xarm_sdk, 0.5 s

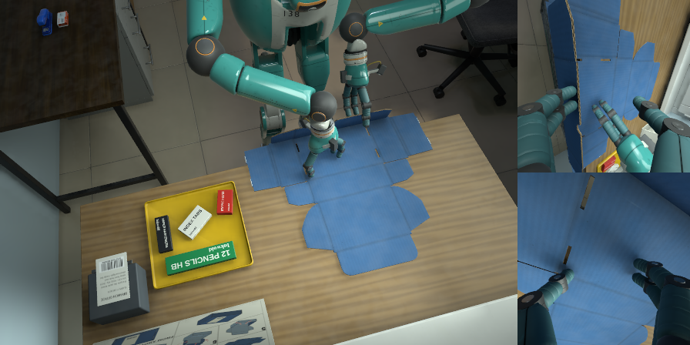R 520 -46 800, 10 8 -99, -49 87 3, 85, tips 0 -52 145, 12 50 147, -12 50 147. L 447 69 882, 58 -2 -81, 81 1 58, 81, tips 0 51 146, 12 -47 146, -12 -47 146. Base. Camera 1038 -294 1774, -48 5 -88, 22 97 -6
right.set_servo_cartesian([520.1, -46.5, 799.9, 178.5, 7.3, -151.1])
right.set_gripper_position(570)
right.move_thumb(0.0, -51.9, 145.2)
right.move_index(11.5, 49.9, 146.7)
right.move_middle(-11.5, 49.5, 146.8)
left.set_servo_cartesian([446.5, 68.5, 881.7, 144.3, 1.0, 89.8])
left.set_gripper_position(546)
left.move_thumb(0.0, 51.5, 146.0)
left.move_index(11.5, -46.5, 146.0)
left.move_middle(-11.5, -46.6, 146.5)
base.move(0.0, 0.0, 0.0)

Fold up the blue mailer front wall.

right.set_servo_cartesian([519.1, -47.3, 785.7, 178.8, 7.3, -150.6])
right.set_gripper_position(468)
right.move_thumb(0.0, -46.9, 146.2)
right.move_index(11.5, 50.0, 147.7)
right.move_middle(-11.5, 49.9, 146.8)
left.set_servo_cartesian([417.3, 68.5, 895.2, 144.2, 0.9, 89.9])
left.set_gripper_position(568)
left.move_index(11.5, -49.5, 146.4)
left.move_middle(-11.5, -49.5, 146.9)
base.move(0.0, 0.1, 0.0)
